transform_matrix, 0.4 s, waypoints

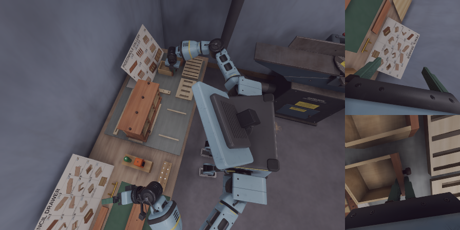R 483 -565 54, 0 -1 -100, -99 14 0, 12. L 598 382 342, 84 28 -46, 43 15 89, 110. Base. Camera 323 271 1182, 9 -37 -92, -99 -15 -3
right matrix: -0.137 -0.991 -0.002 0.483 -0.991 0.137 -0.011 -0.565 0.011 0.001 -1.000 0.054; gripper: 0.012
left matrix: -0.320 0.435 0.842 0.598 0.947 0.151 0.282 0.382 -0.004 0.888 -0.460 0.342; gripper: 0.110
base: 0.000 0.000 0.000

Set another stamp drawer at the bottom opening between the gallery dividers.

right matrix: -0.137 -0.991 -0.002 0.482 -0.990 0.137 -0.010 -0.564 0.011 0.000 -1.000 0.063; gripper: 0.000
